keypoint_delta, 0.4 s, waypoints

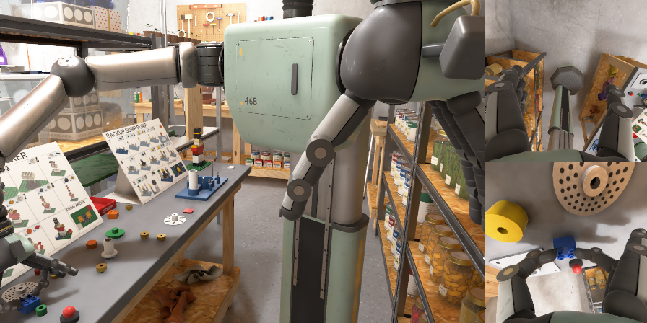R -440 476 657, 34 93 -11, 44 -6 89, 26, tips 0 -24 129, 23 98 134, 0 20 130, -23 98 133. L 116 105 263, 0 100 1, -98 0 18, 126, tips 0 76 145, 23 -74 147, 0 -74 147, -23 -74 147. Base. Camera 502, 0 25 97, 100 -1 0

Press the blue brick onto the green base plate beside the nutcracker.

R504447531489499495489502460t500506498i500491506m500491496r500492505 L500500500 B500500500
